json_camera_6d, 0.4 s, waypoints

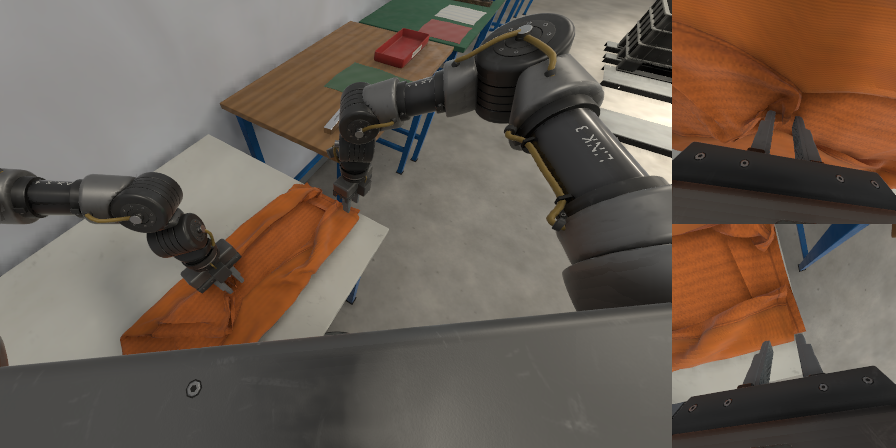R 44 -60 685, 0 53 85, 61 -67 42, 33. L -262 152 603, 16 63 76, 61 -67 42, 25. Base. Head -5 58. Camera 623, 0 -53 -85
{"right": {"position": [0.044, -0.060, 0.685], "rotation": [-0.792, -0.518, 0.323, 0.611, -0.670, 0.421], "gripper": 0.033}, "left": {"position": [-0.262, 0.152, 0.603], "rotation": [-0.772, -0.399, 0.494, 0.614, -0.669, 0.419], "gripper": 0.025}, "base": [0.000, 0.000, 0.000], "head": [-0.088, 1.013]}

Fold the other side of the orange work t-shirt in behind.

{"right": {"position": [0.048, -0.055, 0.684], "rotation": [-0.792, -0.515, 0.329, 0.611, -0.673, 0.417], "gripper": 0.033}, "left": {"position": [-0.262, 0.154, 0.606], "rotation": [-0.772, -0.399, 0.494, 0.614, -0.670, 0.418], "gripper": 0.025}, "base": [0.000, 0.000, 0.000], "head": [-0.088, 1.013]}
